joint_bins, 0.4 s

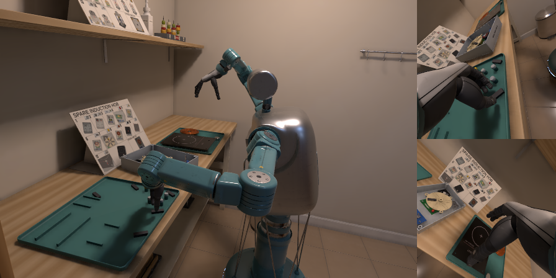R joints 154 36 -85 110 104 -98 75, 425 -121 330, 0 0 -100, 100 0 0, 96, tips 15 -12 123, 21 106 124, 4 106 125. L joints 128 97 -111 102 119 -71 -56, 425 445 40, 1 -2 -100, -54 84 -3, 19, tips 15 -30 124, 24 -64 126, 6 -64 126. Torso joints 191. Base. Camera 82 1102 529, 24 -92 -32, -96 -27 6

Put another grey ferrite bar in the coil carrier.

128 128 128 128 128 128 128 255 128 128 128 128 128 128 128 128 128 124 128 125 129 127 136 127 52 128 128 128 128 128 128 128 128 128 128 128 128 128
